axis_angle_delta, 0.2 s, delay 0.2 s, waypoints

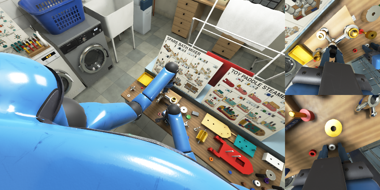R 377 -43 16, 1 0 -100, -59 -81 0, 35. L 558 48 138, 1 0 -100, -91 -42 -1, 21. Base. Camera 86 26 869, 44 18 -88, 39 -92 0

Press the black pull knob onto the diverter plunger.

right position: 0.2 -0.1 -0.1; rotation: 0.19 0.98 -0.01 0.2
left position: 0.0 0.0 -0.6; rotation: 0.20 0.58 -0.79 1.0; gripper: 1.0
base: 0.0 0.0 0.0
